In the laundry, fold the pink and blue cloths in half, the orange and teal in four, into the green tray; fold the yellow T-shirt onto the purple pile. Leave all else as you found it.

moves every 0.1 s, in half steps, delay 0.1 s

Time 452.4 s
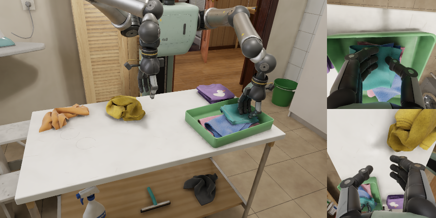C531 R488603464501600500460500592040t500470645i523528647m500528647r477528647e428515507 L595631472497600509534509406016t500518645i523485647m500484646r477485647e586542542

L500498509502500501500t500506500i500496500m500493501r500495500
L497498510504500502500i500498500m500495500r500497500
Lt500507500i500495500m500493500r500495500
L498498508502500501500i500497500r500497500
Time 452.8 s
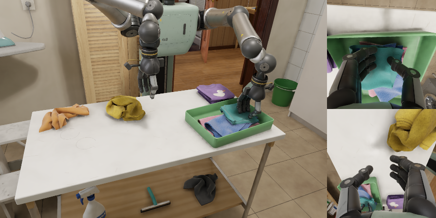C531 R487603464501600500460500592040t500470645i523528647m500528647r477528647e428515507 L595631473496599511533511406027t500523645i523481647m500478647r477481647e585543542

L499498511502500501500t500507500i500495500m500494500r500495500
L500498509502500501500m500496500
L500498509502500501500t500507500i500496500m500495500r500495500
L498500508502500501500i500496500m500496500r500494500
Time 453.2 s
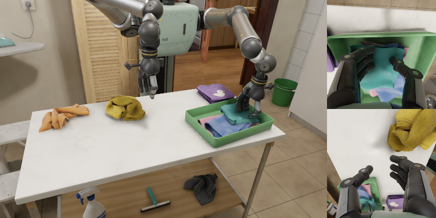C531 R487603464501600500460500592040t500470645i523528647m500528647r477528647e428515507 L594630474496599512533513407037t500528644i523476647m500473647r477477646e585543542

L498498508502500501500t500507501i500496500m500495500r500493500
L498498508502500501500t500507501i500496500m500495500r500492500
L500498509i500496500m500495500r500492500
L500500509t500507500i500496500m500497500r500492500
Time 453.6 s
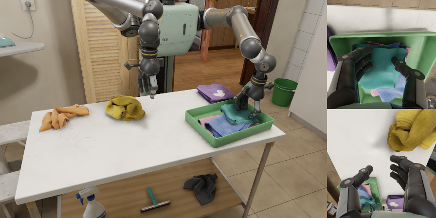C531 R487603464501600500460500592040t500470645i523528647m500528647r477528647e428515507 L594630475495599514533515407048t500533645i523472647m500468646r477471646e584543542

L500500509m500499500
L500498509t500507500i500496500m500499500r500495500
L500498509502500501500t500505500
L500498509t500506500i500496500m500497500r500497501
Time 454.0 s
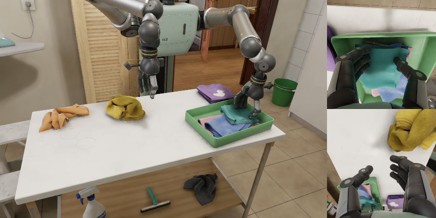C531 R487603464501600500460500592040t500470645i523528647m500528647r477528647e428515507 L594630476495599514533515407054t500538645i523468647m500466646r477464646e586542542

L498498508r500498501
L500498509t500505500i500496500m500496500r500497500
L500498509t500504500r500499500
L500498509t500504500i500496500m500497500r500499500
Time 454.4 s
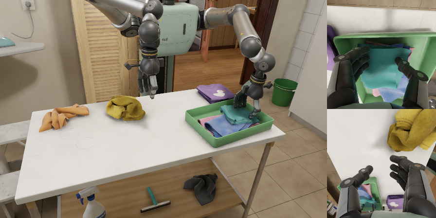C531 R487603464501600500460500592040t500470645i523528647m500528647r477528647e428515507 L593630476495599515533515407060t500542645i523465647m500464646r477462647e586541542

L498500508
L498500508t500502500
Li500501500m500501500r500501500
Lt500495500i500503500m500503500r500502500
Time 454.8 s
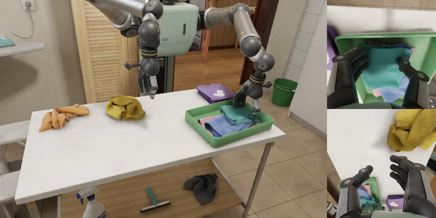C531 R487603464501600500460500592040t500470645i523528647m500528647r477528647e428515507 L593630477495599514533515407065t500545645i523461647m500462646r477461647e587540543

Lt500491500i500505500m500505500r500504500
Lt500488499i500506499m500505499r500505499
Lt500491499r500505499
Li500504500m500504500r500504500
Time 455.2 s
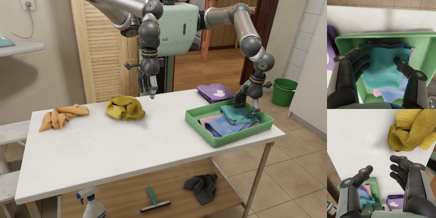C531 R487603464501600500460500592040t500470645i523528647m500528647r477528647e428515507 L593630477495599514533515407053t500537644i523466646m500466646r477465646e587540543

Lt500498500r500503500
hold
Li500502500m500502500r500502500
Lt500500501
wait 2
L500494504
L501488503
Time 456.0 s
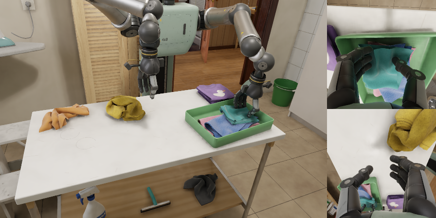C531 R487603464501600500460500592040t500470645i523528647m500528647r477528647e428515507 L593630477495599515533515407047t500534645i523470646m500470646r477469646e587540543

L502478505
L500470504
L500466504t500501500i500497500m500497500r500498500
L502464505i500496500r500497500
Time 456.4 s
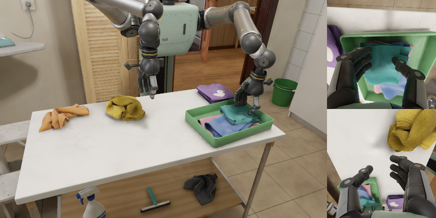C531 R487603464501600500460500592040t500470645i523528647m500528647r477528647e428515507 L593626477495599515533515407046t500534645i523470646m500470646r477469646e587538543

L501462512491496495500t500505500i500493500m500493500r500494500
L497458514481494492500t500501500i500498500m500498500r500498500
L494450520475494491500t500504500i500496500m500495500r500496500
L490446522475496491500t500502500i500498500m500498500r500498500
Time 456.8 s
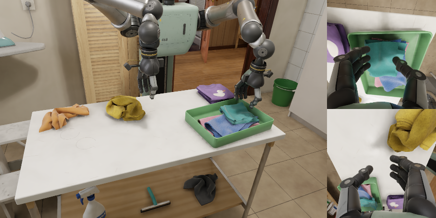C531 R487603464501600500460500592040t500470645i523528647m500528647r477528647e428515507 L593617478498600507535508407053t500536645i523465646m500465646r477465646e594530549

L485440524474496489500t500505500i500495500m500495500r500495500
L481442526476494489500t500502500i500498500m500499500r500498500
L485450524480496494500t500504500i500496500m500496500r500496500
L490464519487498495500t500507500i500494500m500493500r500494500
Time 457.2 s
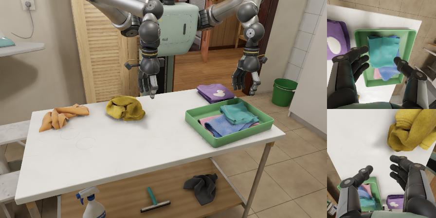C531 R487603464501600500460500592040t500470645i523528647m500528647r477528647e428515507 L590605482506599487538486409060t500539645i523462646m500462646r477462646e607519562

L494482511t500510500i500490500m500490500r500490500
L498494504
L499500502500500500500
hold
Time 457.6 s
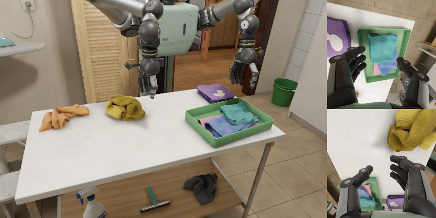C531 R488603464501600500460500592040t500470645i523528647m500528647r477528647e428515507 L588600484509598481539480410076t500547645i523454646m500454646r477454646e610516566

hold
hold
L501498503
L502498501
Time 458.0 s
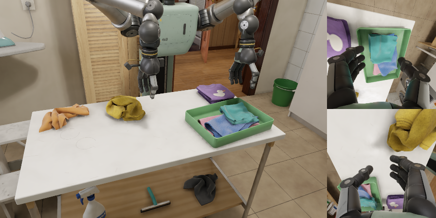C531 R488603464501600500460500592040t500470645i523528647m500528647r477528647e428515507 L588600484509598481539479410079t500549645i523452646m500452646r477452646e610516566

hold
hold
hold
E492498
E468494
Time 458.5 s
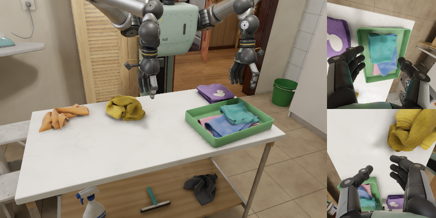C531 R488603464501600500460500592040t500470645i523528647m500528647r477528647e428515507 L588600484509598481539479410079t500549645i523452646m500452646r477452646e610516566

E436488
E407482
E391479
E395480
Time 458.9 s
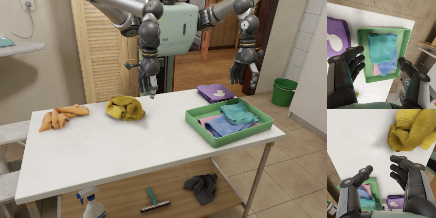C531 R488603464501600500460500592040t500470645i523528647m500528647r477528647e428515507 L588600484509598481539480410079t500549645i523452646m500452646r477452646e610516566

L500498502 E417485
hold
hold
hold
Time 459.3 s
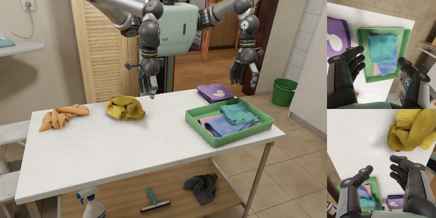C531 R487603464501600500460500592040t500470645i523528647m500528647r477528647e428515507 L588600484509598481539479410079t500549645i523452646m500452646r477452646e610516566

hold
hold
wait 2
R480498499500504500500r500501500
R456498492500510500500t500499500i500501500m500501500
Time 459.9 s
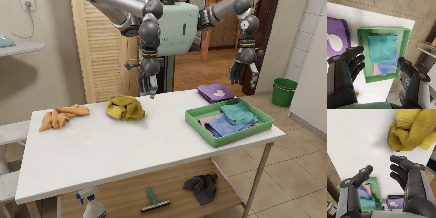C531 R488603464501600500460500592040t500470645i523528647m500528647r477528647e428515507 L588600484509598481539480410079t500549645i523452646m500452646r477452646e610516566

R434498487500514500500 L500498502
R415498484500518502500r500501500
R409498483498518500500t500499500i500502500m500501500r500502500
R407498483498520500500i500501500r500501500e452512519
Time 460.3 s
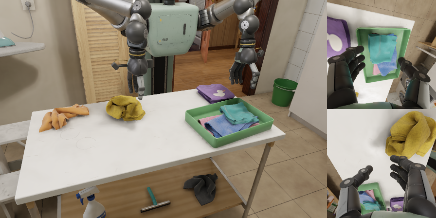C531 R474603461500600500469500595041t500470645i523528647m500529647r477528647e419518510 L588600484509598481539479410079t500549645i523452646m500452646r477452646e610516566

R409498485500520502500t500498500i500502500m500502500r500502500
R411498485500520502500t500499500i500501500m500501500r500501500
R411500485500520502500t500498500i500502500m500502500r500502500
R411500487498520500500i500501500m500501500r500501500
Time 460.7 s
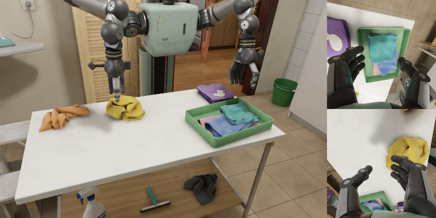C531 R456604458501600500482500598044t500469645i523530647m500530647r477530647e408522514 L588600484509598481539479410079t500549645i523452646m500452646r477452646e610516566

R426500489498516500500t500498500i500502500m500502500r500502500e476512514
R461500494e497500505
R492496499500502502500
R503496504
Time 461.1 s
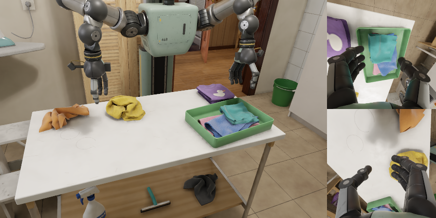C531 R438604454501600500495500600047t500467645i523532647m500532647r477532647e402525518 L588600484509598481539479410079t500549645i523452646m500452646r477452646e610516566

hold
hold
hold
hold
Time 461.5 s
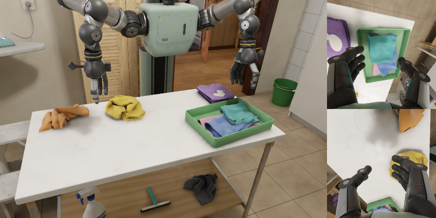C531 R438604454501600500495500600048t500467645i523532647m500532647r477532647e402524518 L588600484509598481539480410079t500549645i523452646m500452646r477452646e610516566

R502498502e503496495 Le503504493
Re501490494 Le505500491
R501500504e499488494 L503502504e503492492
Re499486494 Le503490492
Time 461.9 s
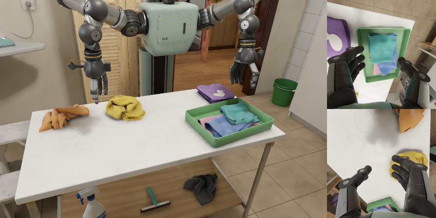C531 R438604454500600500495500600048t500467645i523532647m500532647r477532647e402523517 L588600484509598481539480410079t500549645i523452646m500452646r477452646e611516565

Re501484492 Le503488490
Re501480490 L500500502e505484489
Re501478490 Le504484487
Re501478490 Le504484487
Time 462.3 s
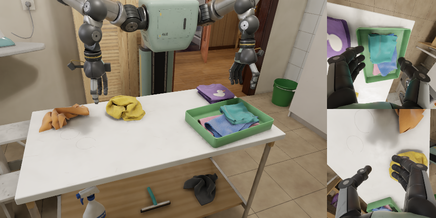C531 R438604454500600500495500600048t500467645i523532647m500532647r477532647e401520516 L588600484509598481539480410079t500549645i523452646m500452646r477452646e612513564

Re501476490 Le502482488
Re503474490 Le502482488
Re503474490 Le502482488
Re503476490 Le502482488
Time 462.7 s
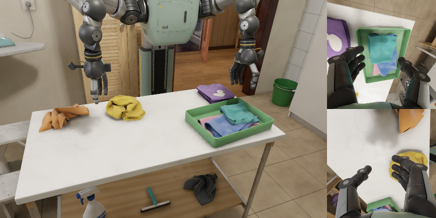C531 R438604454500600500495500600048t500467645i523532647m500532647r477532647e400515515 L588600484509598481539480410079t500549645i523452646m500452646r477452646e613508562

R503498504e503476492 Le500484488
Re505478491 L502498502e499486490
Re505480491 Le499488490
Re505482491 Le499490490
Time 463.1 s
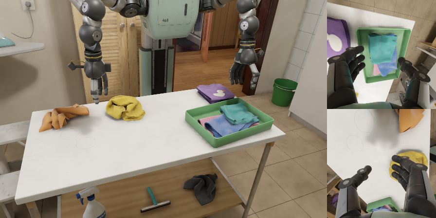C531 R438605454500600500495500600048t500467645i523532647m500532647r477532647e400509513 L588601484508598481539480410079t500549645i523452646m500452646r477452646e614504560

Re505484491 L501498504e499492490
R501496504e505488493 Le499494492
Re503490495
hold
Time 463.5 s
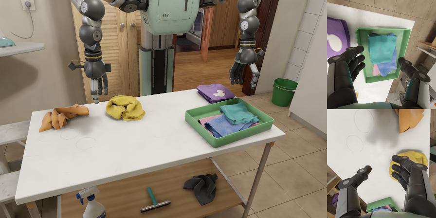C531 R438604454500600500495500600048t500467645i523532647m500532647r477532647e401506512 L588600484508598481539480410079t500549645i523452646m500452646r477452646e614501559

hold
R500496502
hold
hold
R485496496498504500500t500499500
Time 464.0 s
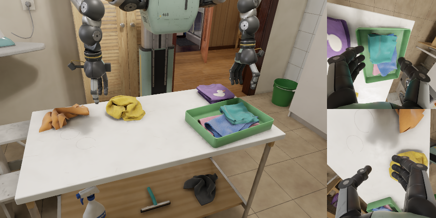C531 R438604454500600500495500600048t500467645i523532647m500532647r477532647e401506512 L588600484508598481539480410079t500549645i523452646m500452646r477452646e614501559

R466498489498508500500i500501500m500501500r500501500e490520501
R445502482500512500500e484534502
R428506478500516500500e484538502
R422508477500516500500e490528501 L500498502
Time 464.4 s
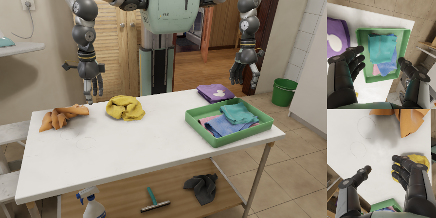C531 R433604452500600500499500600048t500466645i523532647m500532647r477532647e398510513 L588600484508598481539480410079t500549645i523452646m500452646r477452646e614501559

R422508479500516502500e492528501
R429508482498516502500e496524499
R427512484498516502500
R429514484498516500500
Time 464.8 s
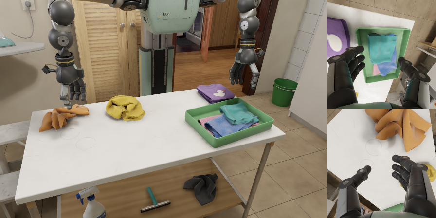C531 R414607446500600500513500599049t500466645i523533647m500533647r477533647e395516515 L588600484508598481539480410079t500549645i523452646m500452646r477452646e614501559

R426516489500516500500
R426520495500514500500
R427526500498514502500
R426530507498514502500e498526498
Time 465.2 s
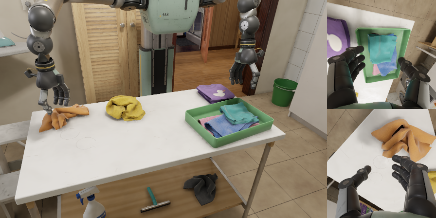C531 R397612443501600500525500597049t500466645i523533647m500533647r477533647e395519514 L588600484508598481539480410079t500549645i523452646m500452646r477452646e614501559

R431530510498514500500e498532498
R443526510500512500500e499526494
R461520510500508500500
R481508507
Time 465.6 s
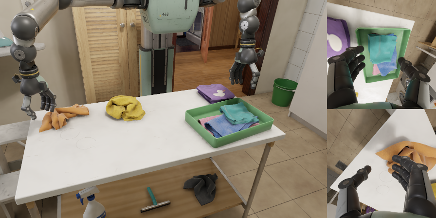C531 R382619445501600500535500594049t500466645i523533647m500533647r477533647e394524514 L588600484508598481539479410079t500549645i523452646m500452646r477452646e614501559

hold
hold
hold
hold
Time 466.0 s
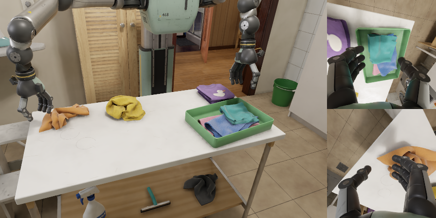C531 R380620445500600500536500593049t500466645i523533647m500533647r477533647e394525514 L588600484508598481539480410079t500549645i523452646m500452646r477452646e614501559

hold
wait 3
R500498502500506500500i500499500m500499500r500499500
R498500502500514500500t500502500i500498500m500498500r500498500
R496504503502522500500t500503499m500499500
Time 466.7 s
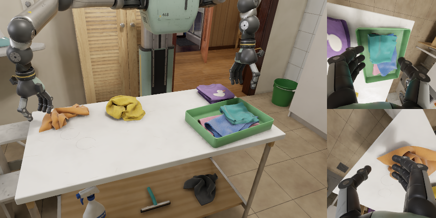C531 R380620445500600500538500593049t500466645i523533647m500533647r477533647e394525514 L588600484508598481539480410079t500549645i523452646m500452646r477452646e614501559

R494508503502526500500t500507498i500497499m500497499r500497499
R496512501502528498500t500503500i500497500m500497500r500497500
R496514503502530498500t500502500i500498500m500499500r500498500
R499516504502530498500t500505499i500496500m500497500r500496500
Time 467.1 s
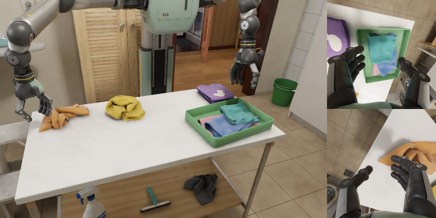C531 R378623445502600501555498584042t500470644i523530646m500530646r477530646e396527512 L588600484508598481539480410079t500549645i523452646m500452646r477452646e614501559

R499518506502528498500t500502500i500498500m500498500r500498500
R499518506502528500500t500502500i500496500m500496500r500496500
R501518506502528500500i500499500m500499500r500499500
R507522507502518498500t500505499i500497499m500498500r500497499
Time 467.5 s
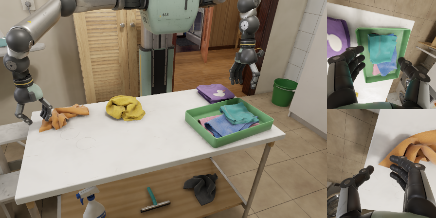C531 R378627445503600503572496569037t500473644i523527647m500528646r477527647e398530510 L588600484508598481539480410079t500549645i523452646m500452646r477452646e614501559

R512524510500508500500t500501500i500499500m500498500r500499500
R512520510t500502500i500498500m500499500r500498500
R510514511t500506499i500496500m500497500r500496500
R507506507t500499500i500501500m500501500r500501500
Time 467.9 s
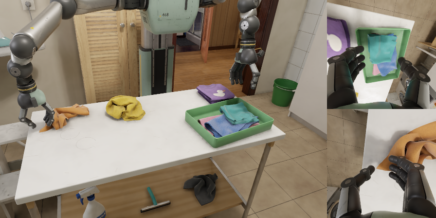C531 R379632446504600503578495563033t500475644i523525646m500526646r477525646e398533510 L588600484508598481539480410079t500549645i523452646m500452646r477452646e614501559

Rt500498501i500501500m500499500r500501500
hold
hold
hold
R501500504
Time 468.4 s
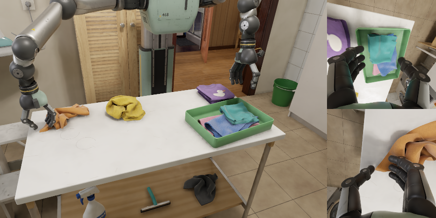C531 R380634446504600503578495563033t500474645i523525646m500524646r477525646e398533511 L588600484508598481539480410079t500549645i523452646m500452646r477452646e614501559

R501504504
R503504504
R503504504
hold
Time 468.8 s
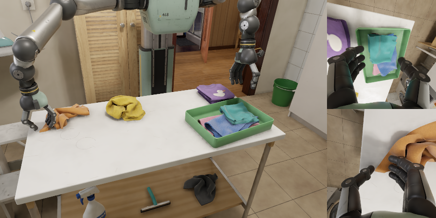C531 R380635446504600503578495563033t500474645i523525646m500524646r477525646e398534511 L588600484508598481539480410079t500549645i523452646m500452646r477452646e614501559

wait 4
R500498502
R500500502
R503502504
hold
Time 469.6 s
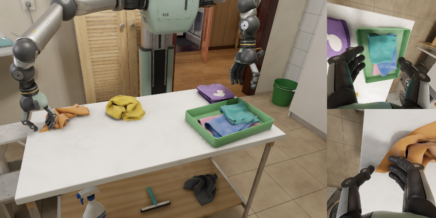C531 R380635446504600503578495563033t500474645i523525646m500524646r477525646e398534510 L588600484508598481539480410079t500549645i523452646m500452646r477452646e614501559

hold
R501500504
R501502504
Rt500499500
R503504504
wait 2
